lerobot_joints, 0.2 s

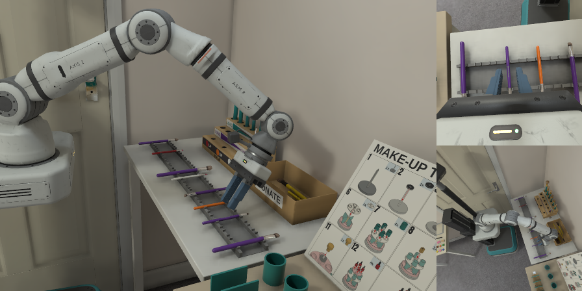R joints 23 57 73 -16 79 -22, 555 -275 64, -53 -8 -84, -13 99 -1, 26. Torso joints 467. Camera 259 -1057 522, 29 89 -35, 95 -30 4
{"j1.pos": 22.8, "j2.pos": 57.2, "j3.pos": 72.7, "j4.pos": -16.4, "j5.pos": 79.1, "j6.pos": -22.5, "grip.pos": 24, "t1.pos": 466.7}

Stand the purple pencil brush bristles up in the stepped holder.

{"j1.pos": 22.8, "j2.pos": 57.7, "j3.pos": 72.2, "j4.pos": -16.6, "j5.pos": 79.7, "j6.pos": -22.7, "grip.pos": 24, "t1.pos": 466.7}
